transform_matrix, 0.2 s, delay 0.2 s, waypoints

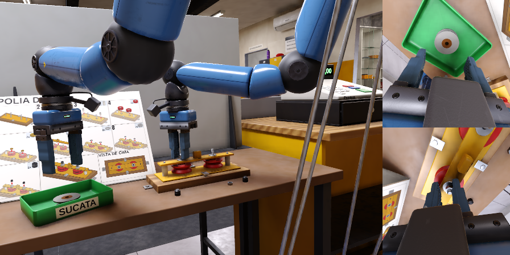R 496 -85 79, 0 -1 -100, -98 -21 0, 23. L 579 206 103, 0 0 -100, 37 -93 0, 70. Base. Camera -65 460 245, 68 -72 -12, -73 -68 -5
right matrix: 0.213 -0.977 -0.002 0.496 -0.977 -0.213 -0.006 -0.085 0.005 0.004 -1.000 0.079; gripper: 0.023
left matrix: 0.931 0.366 -0.004 0.579 0.366 -0.931 0.001 0.206 -0.003 -0.002 -1.000 0.103; gripper: 0.070
base: 0.000 0.000 0.000

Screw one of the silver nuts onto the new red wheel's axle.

right matrix: 0.653 -0.757 0.001 0.496 -0.757 -0.653 -0.006 -0.085 0.005 0.004 -1.000 0.079; gripper: 0.022
left matrix: 0.931 0.366 -0.002 0.579 0.366 -0.931 0.002 0.206 -0.001 -0.002 -1.000 0.103
